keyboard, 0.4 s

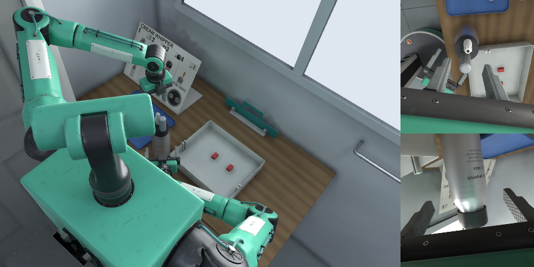R -77 1132 737, -11 31 95, -99 0 -11, 110. L -97 930 831, 0 100 0, 85 0 52, 50. Base. Camera 1270, 6 80 59, 100 -7 0

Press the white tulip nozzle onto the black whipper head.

esc
